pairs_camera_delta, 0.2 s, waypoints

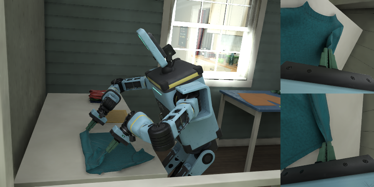R -333 225 1675, -65 76 0, -69 -59 -41, 3. L -164 293 1359, -66 75 -2, -68 -60 -42, 2. Base. Camera 1514, 8 -96 -26

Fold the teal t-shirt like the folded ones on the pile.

R: position x=+8 y=+6 z=+4 rotation rx=-0.8 ry=-0.7 rz=+2.4 grip=+3 | L: position x=+17 y=+16 z=+11 rotation rx=-0.9 ry=-0.8 rz=+2.5 grip=-1
